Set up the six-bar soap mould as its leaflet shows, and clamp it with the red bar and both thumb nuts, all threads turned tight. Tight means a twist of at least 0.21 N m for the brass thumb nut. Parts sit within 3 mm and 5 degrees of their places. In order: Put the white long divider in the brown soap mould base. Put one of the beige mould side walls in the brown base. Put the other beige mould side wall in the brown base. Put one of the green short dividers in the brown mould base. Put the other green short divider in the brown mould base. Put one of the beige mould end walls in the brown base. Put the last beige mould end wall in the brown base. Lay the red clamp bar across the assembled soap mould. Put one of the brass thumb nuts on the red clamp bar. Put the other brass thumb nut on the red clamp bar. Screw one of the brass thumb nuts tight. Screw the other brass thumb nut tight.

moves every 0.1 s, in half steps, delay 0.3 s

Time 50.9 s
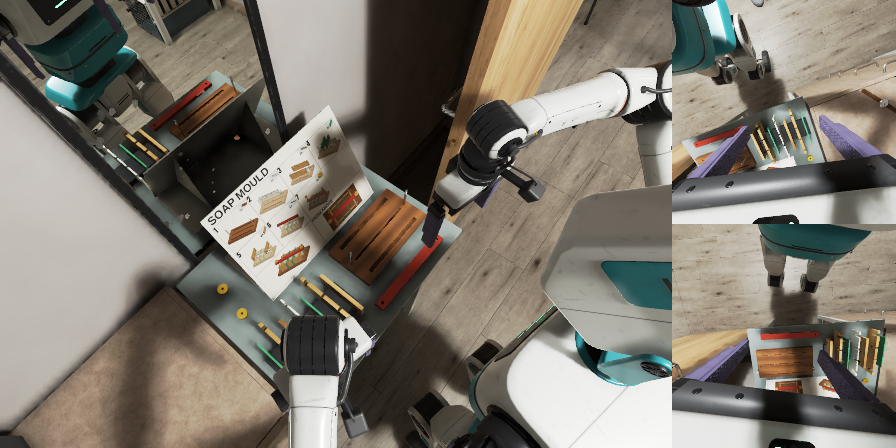C562 R547673343500600500420500439128e616618369 L488675273500600500421500439128e491622199

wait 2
L498500497502496499500
L494502494502490499500
L489506491503482498500
L484508487505476497500
L481510486507470496500e501526476
L480514484507464493500e499532474
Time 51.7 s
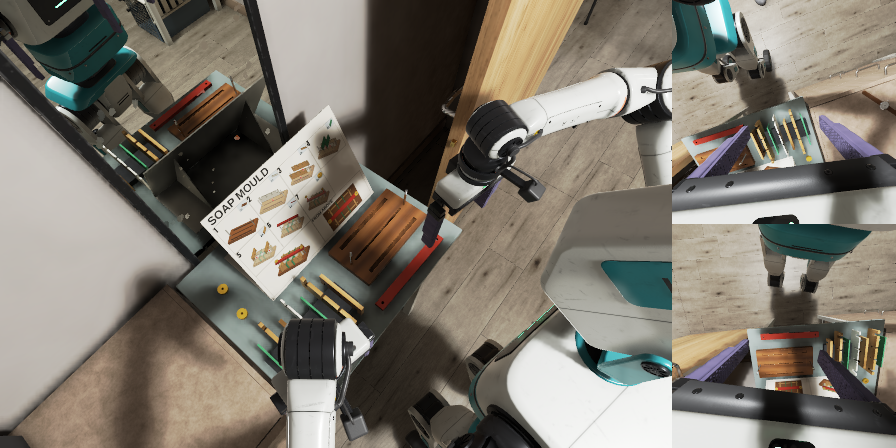C562 R547673343500600500420500439128e616618369 L487675272501600501424501435128e490624197

L482518483506460491500e495540474
L481524486506458491500e493546476
L483528489507456488500e490554478
L486532493504454485500e486560483
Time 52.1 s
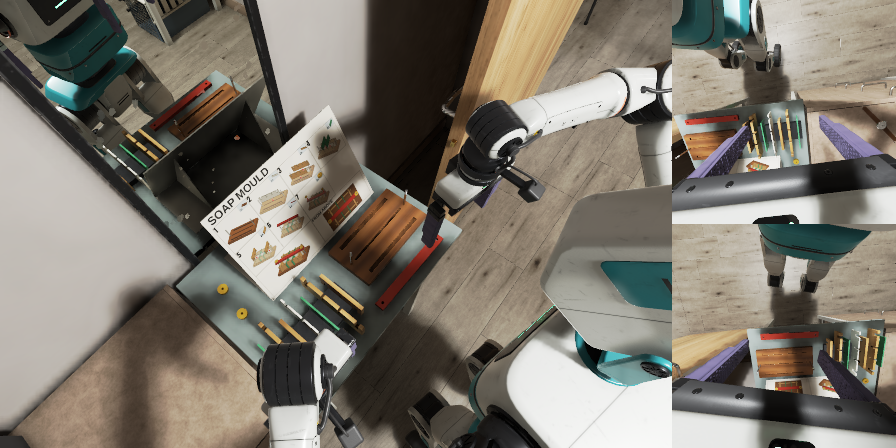C562 R547673343500600500420500439128e616618369 L483678268505600507443509419128e489632191

L490536499503454483500e483562492
L494540509502456482500e480562499
L498540516499458481500e475562509
L502540525498460482500e470564520
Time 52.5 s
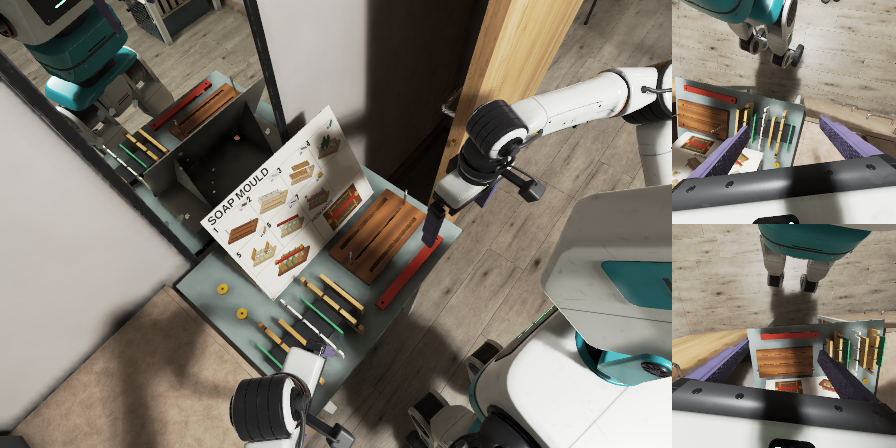C562 R547673343500600500420500440128e616618369 L480684267511598515475517405128e486646188

L508540533494462484500e467560529
L511538538493466486500e466552539
Re501500502 L514534543489468488500e466544547
L517528547487470492500e463534553
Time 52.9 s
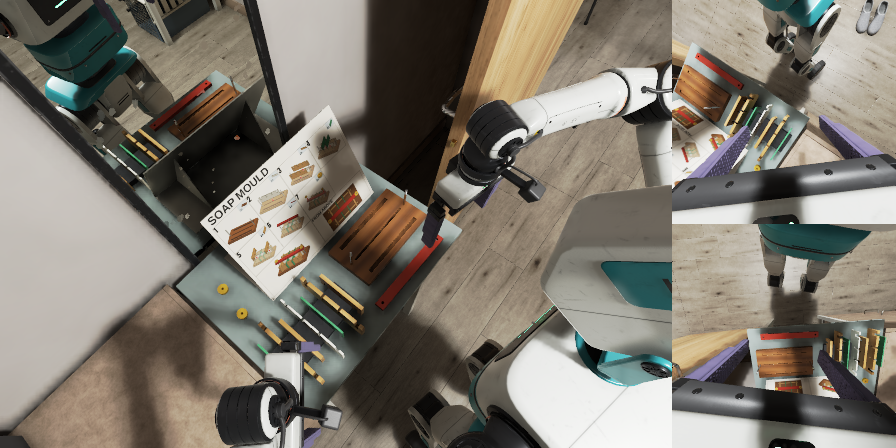C562 R547673343500600500420500440128e616618369 L480693271520596519509518402128e480659191

L520522552485470496500e463526563
L520520549484474498500e467514563
L517514544485476503500e473502561
L514510539487478506500e478494558
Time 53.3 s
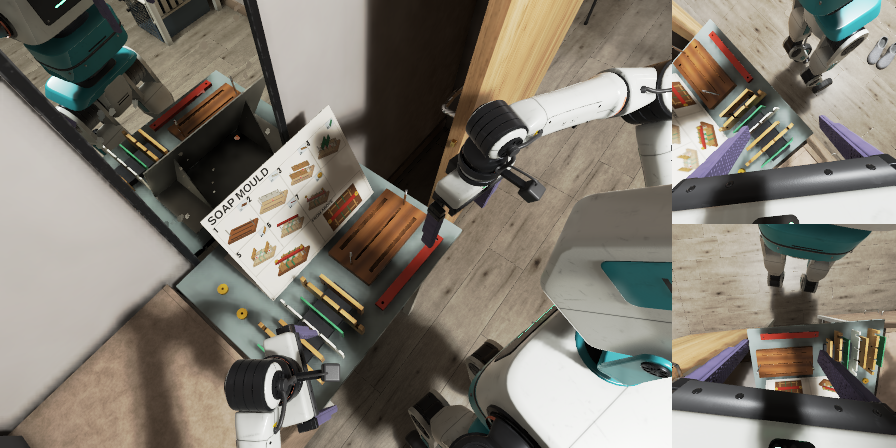C562 R547672342500600500420500439128e616618369 L483700281523596516533508406128e473667203

Re499500498 L512508536488480511500e482486553
L509504532489480512500e484480549
Re503496501 L506500527490482514500e489476545
L503500522492484513500e493478540
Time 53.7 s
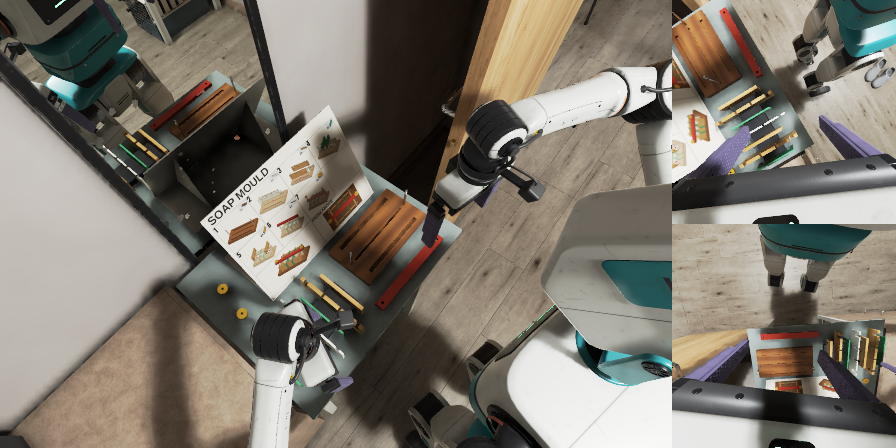C562 R547673343500600500420500440128e616618369 L487703290518598509550499413128e468666217

L501500516493486512500e496478534
L499498513493488512500e496482527
L498498511497490509500e499480520
L498498508497494507500
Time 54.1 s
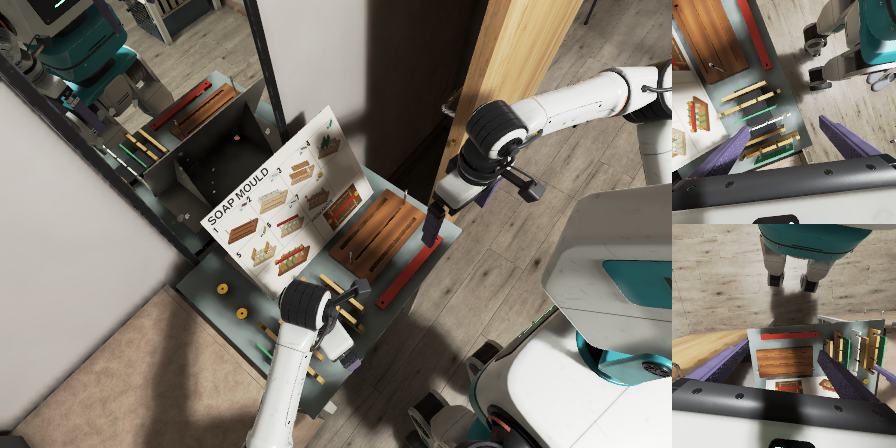C562 R547673343500600500420500440128e616618369 L488703296507600503561498421128e466661226

L501498504499496506500
hold
L500500500
hold
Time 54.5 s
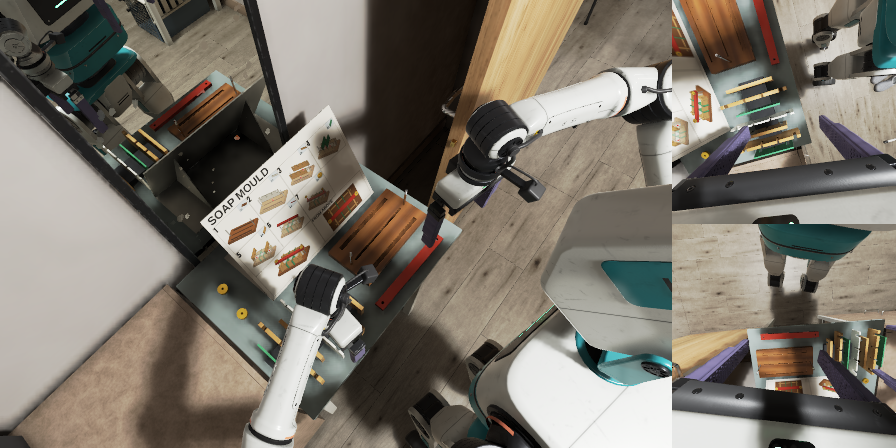C562 R547673343500600500420500439128e616618369 L487703298500600500566499425128e465658230

hold
B504500501
B515500502
B531500505
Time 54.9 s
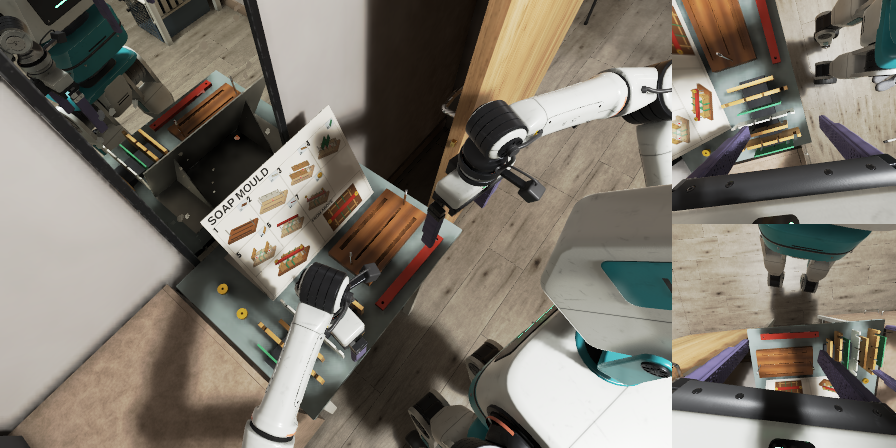C562 R547673343500600500420500439128e616618369 L487703298500600500567500426128e465658230

B543500507
B546500507
B540500506
B526500504
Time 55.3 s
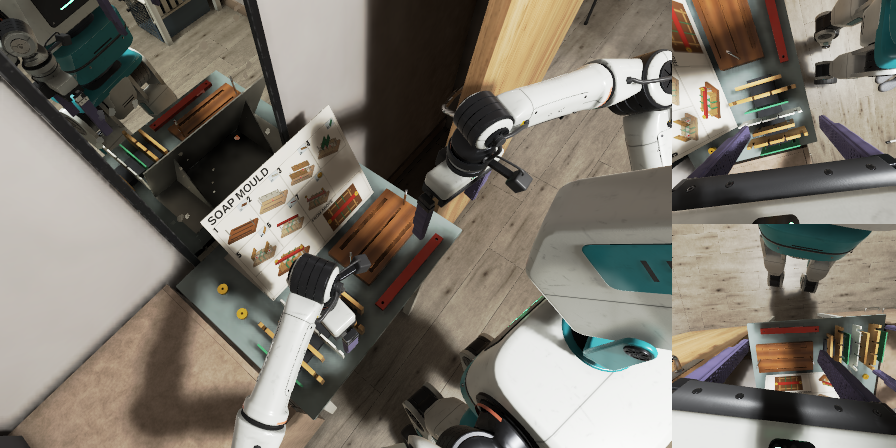C562 R539673351499600500421500438128e608618378 L480703306499600500568501426128e459658237

hold
hold
hold
hold
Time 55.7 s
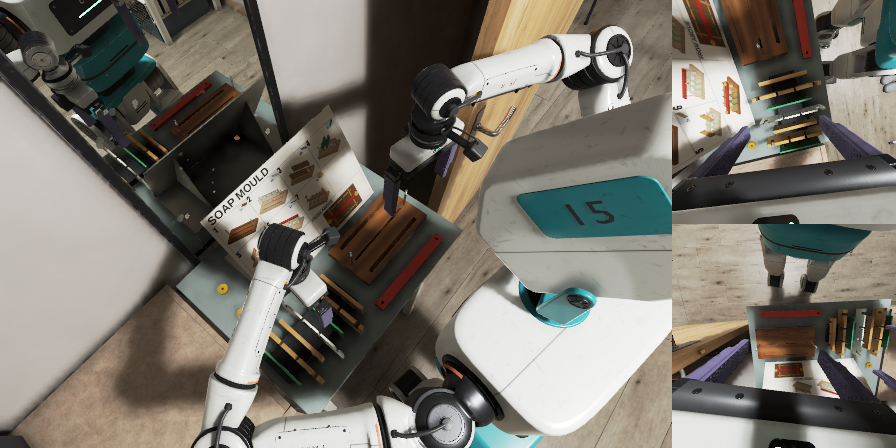C562 R530673361500600500422500437128e599618388 L471703315500600500569500427128e451658246

hold
hold
hold
R520506508500506500460 L499506498500484500460
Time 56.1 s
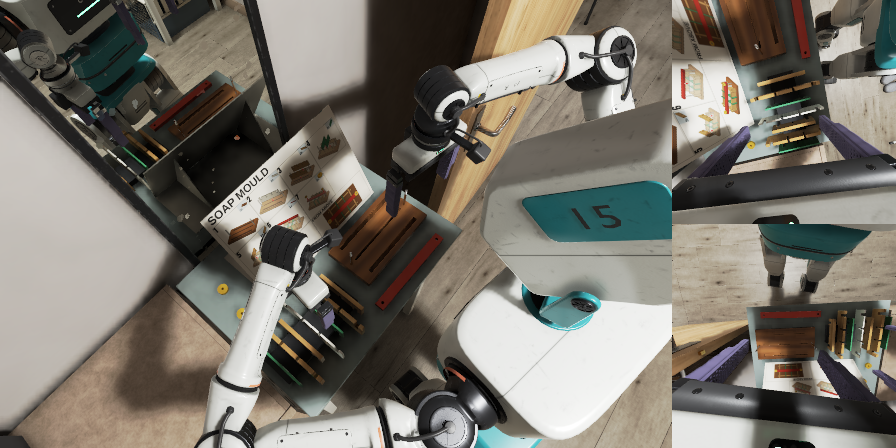C562 R531673360500600500422500437128e599618388 L472703314500600500569500427128e452658245

R542514520500514500460 L498514497500466500460
R566520531500524500460 L499520496500448500460
R583526538500530500460e587512526 L498524494500434500460
R596530544500534500460e603518525 L497530492500422500460
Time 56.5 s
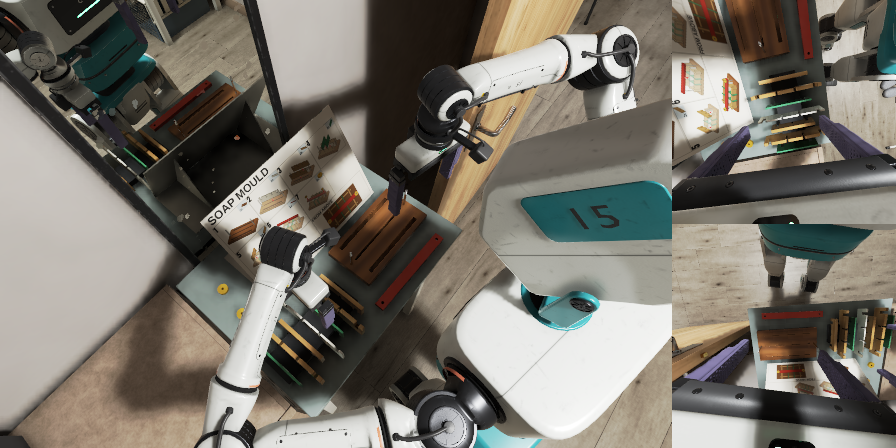C562 R535674362500600500419500442124e604619390 L472704313500600500577500436113e452659244

R603532547499538498464e610526521 L496532491500414500460
R607534549501538497500e611534515 L496534491500412500460
R607534549501538497500e613542507 L496534491500412500460
R607532549499538498500 L494534492500412500474
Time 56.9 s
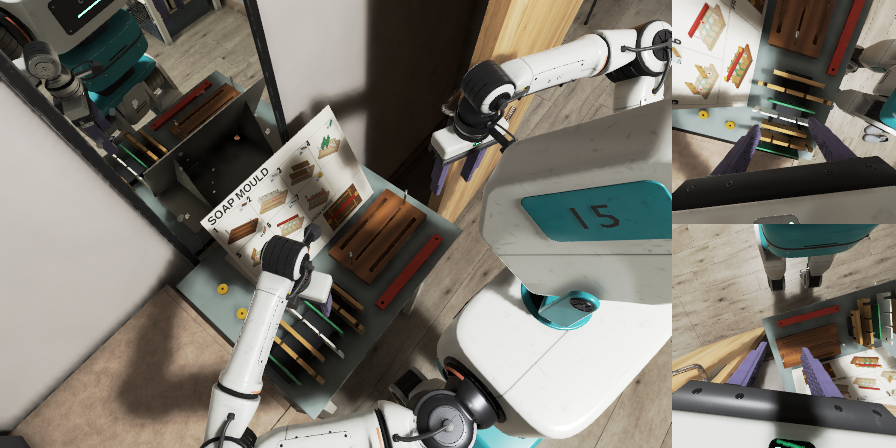C562 R555681371499600500407499464048e626623396 L471711312500600500599500489073e452661241

R605532550499538498500 L494538492500414500500
R596530544501534497500 L497546492501424502500
R580524538501528497500 L497552492500440500500
R559518528501522497500 L498546497500464500500
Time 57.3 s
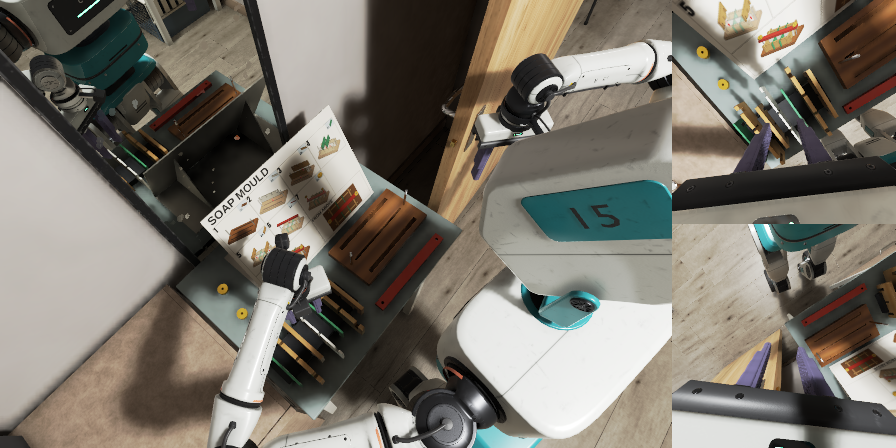C562 R579688382499600500400499493048e652635396 L470719310500600500585500553031e453663238

R538512518501514497500 L500536500500486500500
R519506511501506497500 L500524500
hold
L499502498
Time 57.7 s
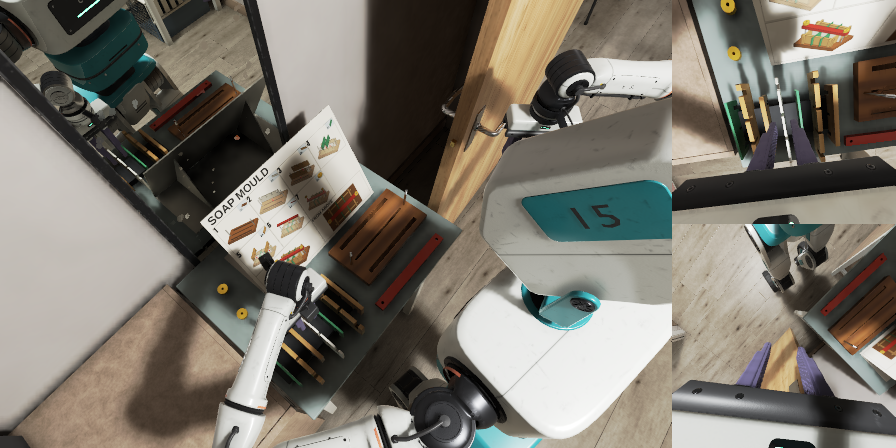C562 R592692388499600500400499510048e665645393 L470729309500600500565500576025e453666236

L500500500
hold
hold
L502514499
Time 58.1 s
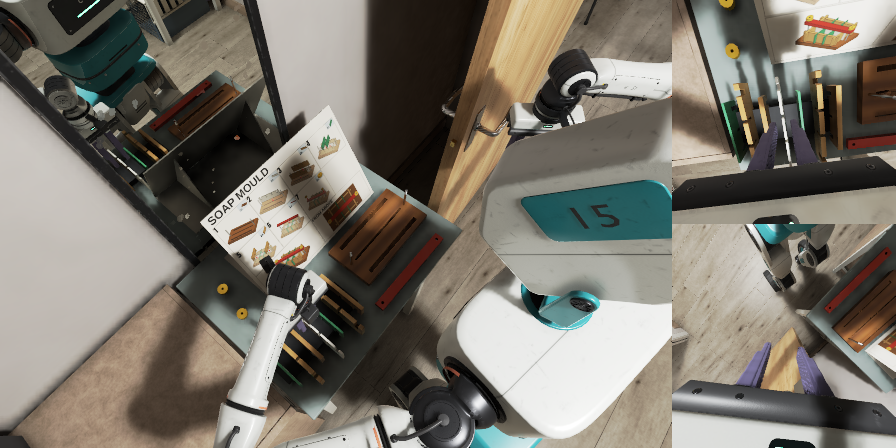C562 R593693389500600500401500510048e665646392 L470730309500600500565500576025e453666236

L502528496
L501538497
L499540498
L500534500e500502500
L502524499
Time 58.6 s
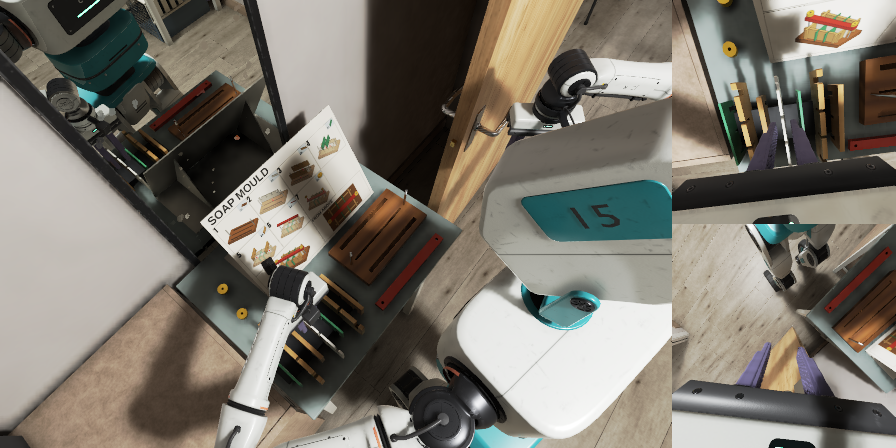C562 R593693389500600500401500510048e665646393 L470734308500600500565500576025e454668235

L500512500
hold
hold
L500500500500500500475
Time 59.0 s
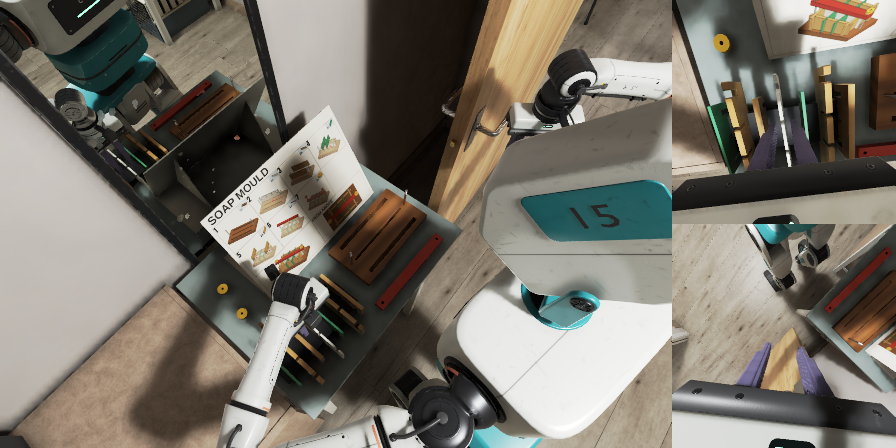C562 R593693389500600500401500510048e665646393 L470741308500600500565500576025e454669235

hold
hold
hold
hold
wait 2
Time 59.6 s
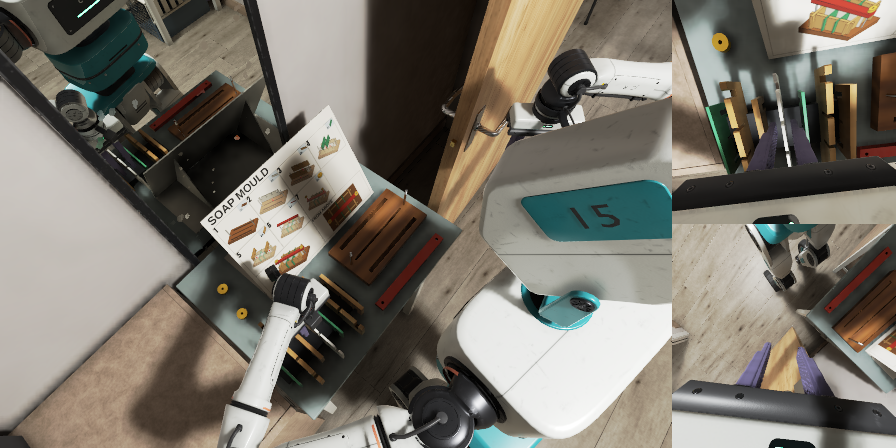C562 R593693389500600500401500510048e665646393 L470741308500600500565500576005e454669235

hold
L500478500
L501450502
L502420503
L506402508500504500500
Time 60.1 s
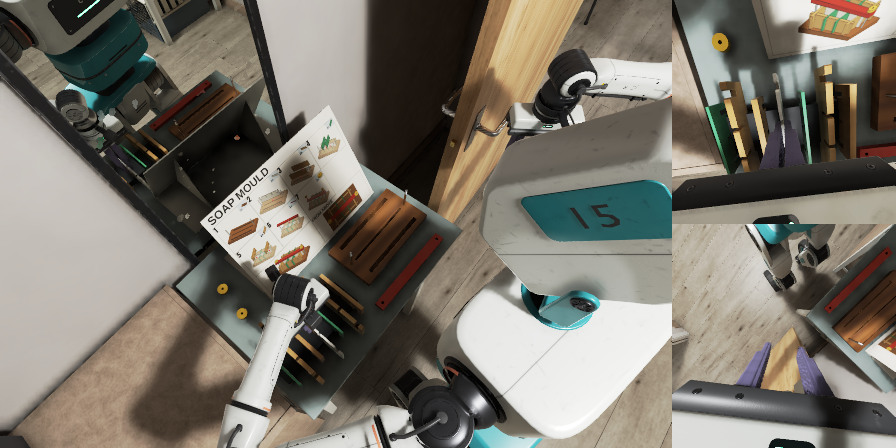C562 R593693389500600500401500510048e665646393 L470741308500600499565500576004e454668235

L518398527500518500500
L534406552500534500500
L552426574500550500500e490464605
L562448589500562500500e498466619
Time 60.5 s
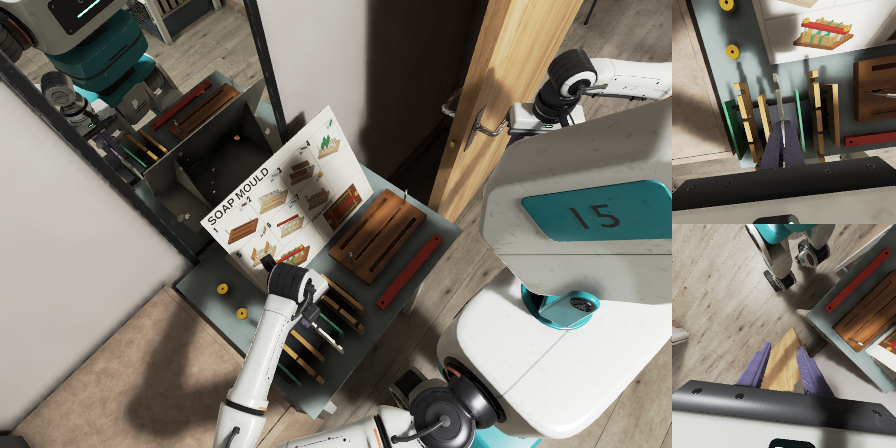C562 R593693389500600500401500510048e665646393 L471722310500600501567500574004e453663239

L568470594500566500500e507476623
L570484598502568499500
L569492600502568499500
L570496602502568499500
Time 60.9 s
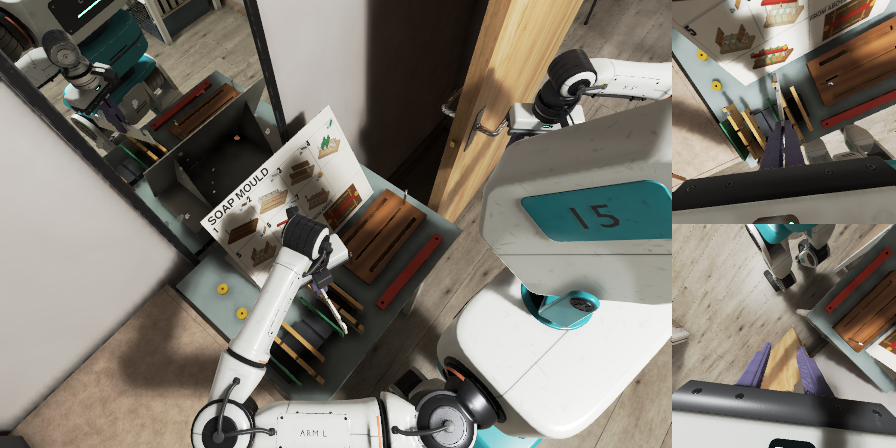C562 R593693389500600500401500510048e665646393 L483707327500600500591500541004e452656264

L572500601503568501500
L569504600503570501500
L569510600502568499500
L566524595502564499500
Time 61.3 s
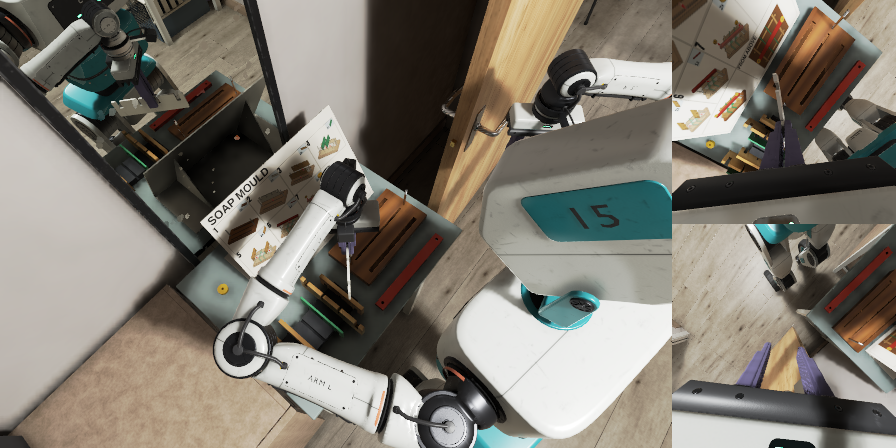C562 R593693389500600500401500510048e665646393 L499705349500600499599500490004e460655291

L549556573504550499500
L529588548504532499500
L510602522
L500598507
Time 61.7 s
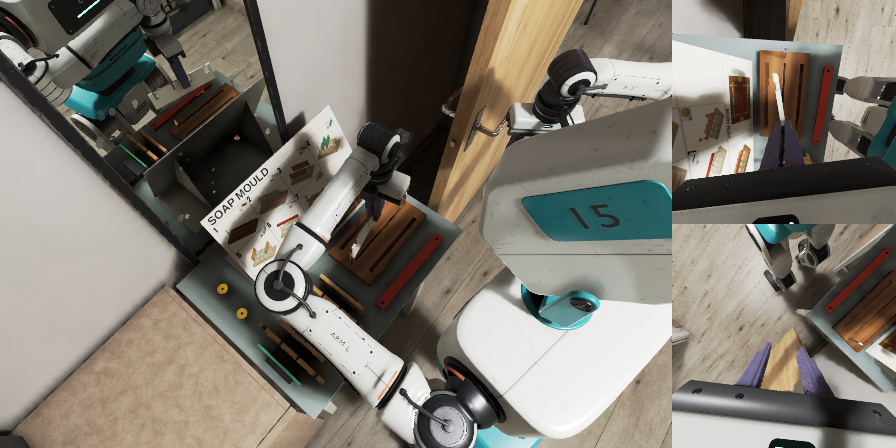C562 R593693389500600500401500510048e665646393 L514709370500600499582499443004e474657310

L497576499502500499500
L497550499
L499526498
L500510500
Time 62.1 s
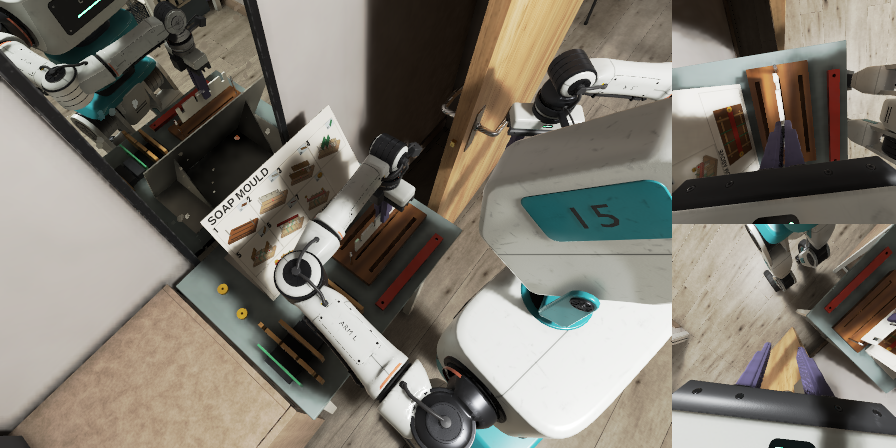C562 R593693389500600500401500510048e665646393 L516730374500600500576500436004e475667311

L500504500
hold
hold
hold
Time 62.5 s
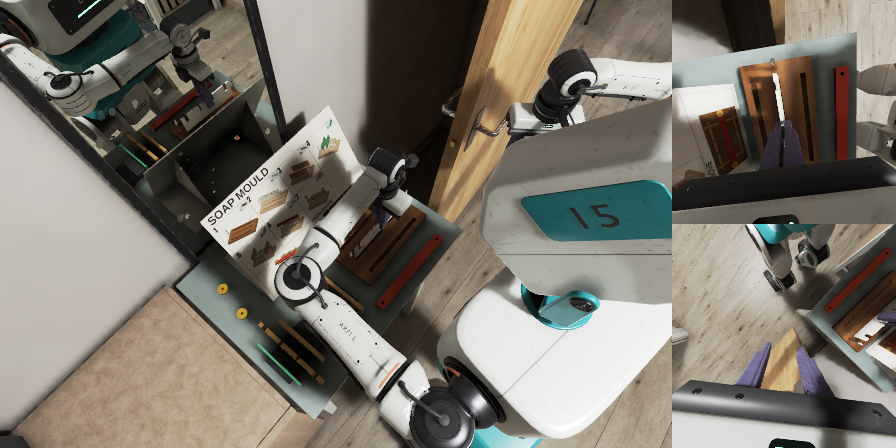C562 R593693389500600500401500510048e665646393 L516735374501600500576500435004e475669311

L500500500
L499504498
L499508498
L502510499
L502510499
L500510500
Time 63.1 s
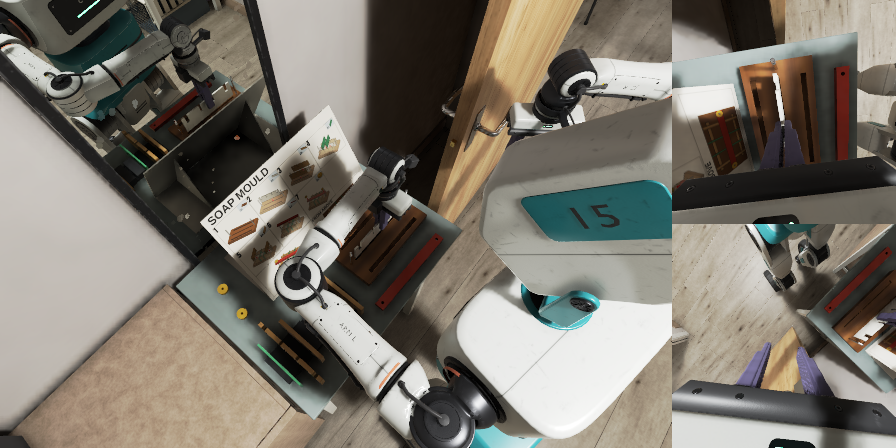C562 R593693389500600500401500510048e665646393 L516736374501600500576500435004e474670310

L498510501
L500512500
hold
L500500500
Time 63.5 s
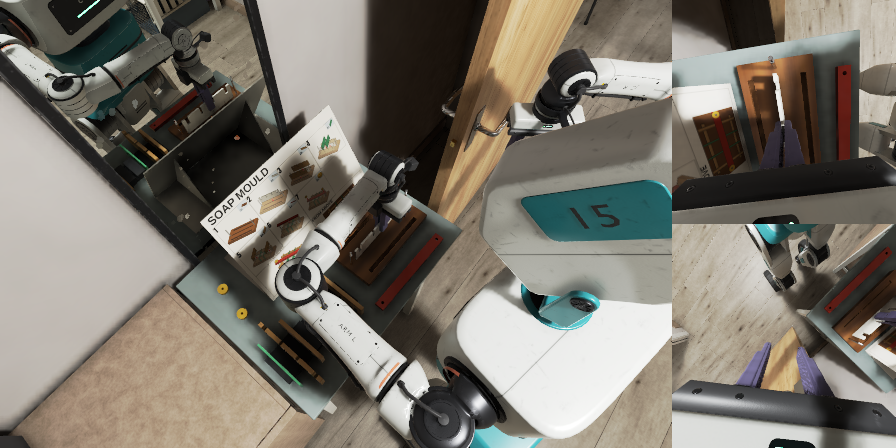C562 R593693389500600500401500510048e665646393 L516738373501600500576499435004e474671310

hold
hold
hold
hold
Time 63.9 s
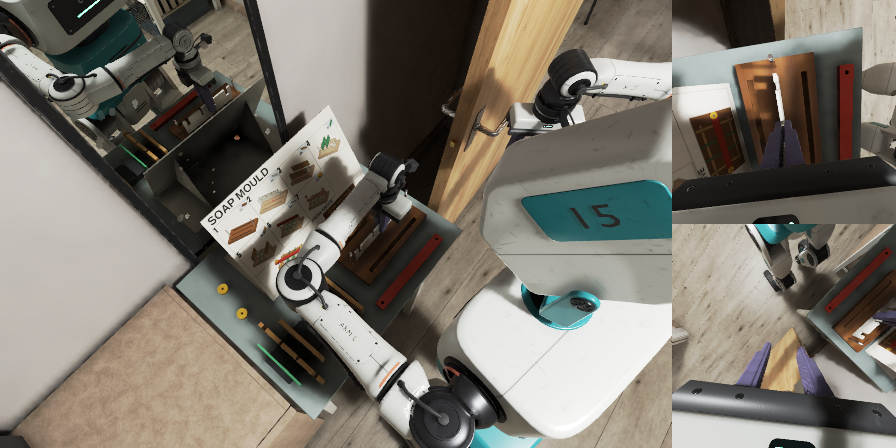C562 R593693389500600500401500510048e665646393 L516739373500600500576500435004e475671310

hold
L500500500500500500522
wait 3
L500498500
hold
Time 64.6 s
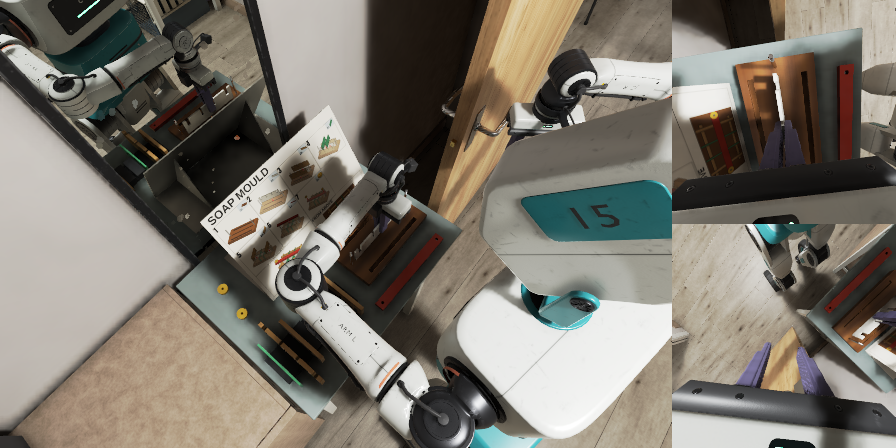C562 R593693389500600500401500510048e665646393 L516739373501600500576500436025e475671310

hold
L500476500
L498450497500496500500
L487430480500482500500
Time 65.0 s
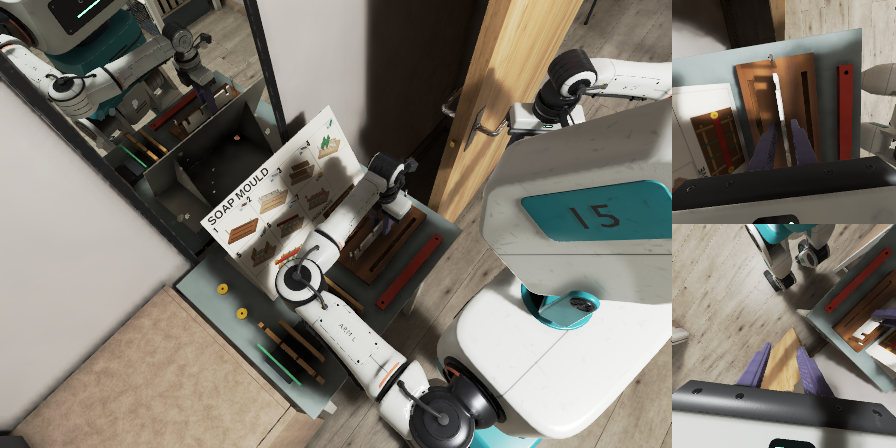C562 R593693389500600500401500510048e665646393 L516739373501600500576500436026e475671310

L470426455500462500500
L450446425500434500500
L435474402500414500500
L428490392497406499500
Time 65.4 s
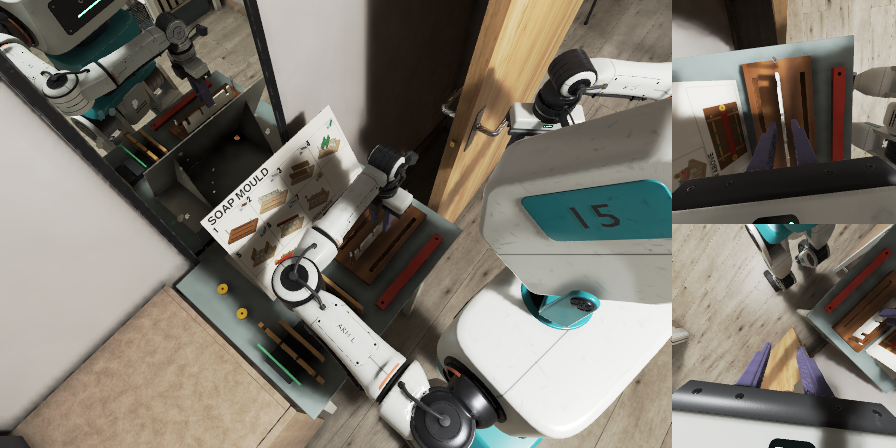C562 R593693389500600500401500510048e665646393 L514727370500600500582500443026e470664306

L428498392497404499500
L428502392497402499500
L428506392497404499500
L435518402497414499500
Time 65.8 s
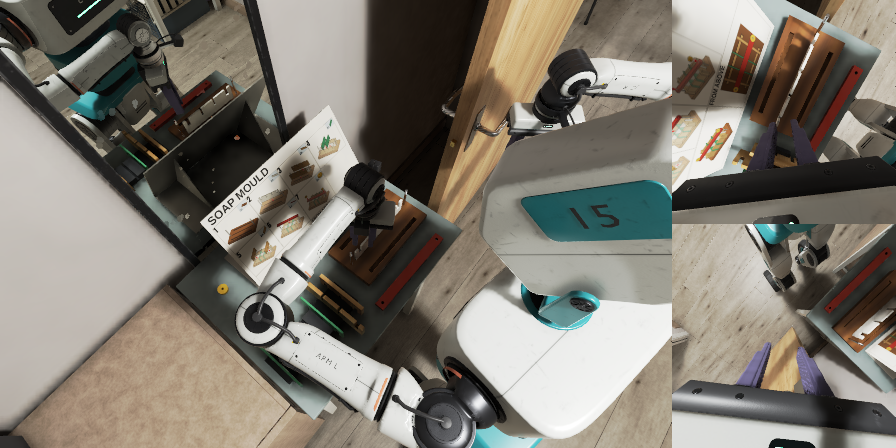C562 R593693389500600500401500510048e665646392 L500721349500600501600500504026e456663283

L448530419497430499500
L467536450497456499500
L486536478498482501500
L497526495498494501500
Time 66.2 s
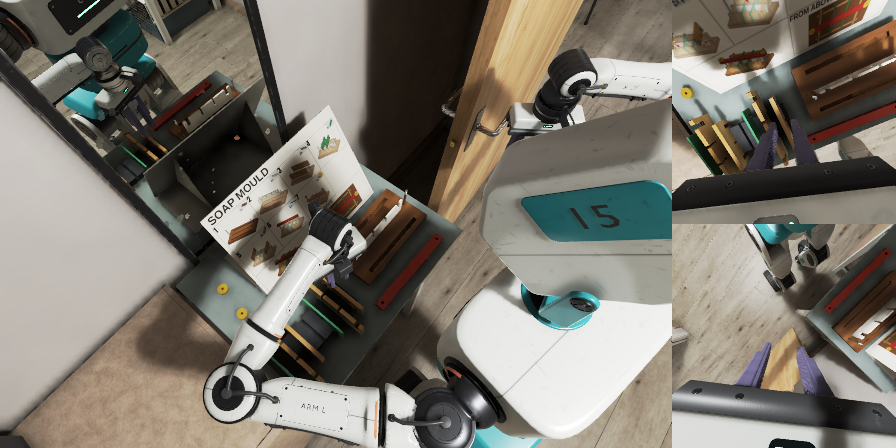C562 R593693389500600500401500510048e665646392 L485724327500600501575499566026e451666258

L500512500
L500504500
hold
hold
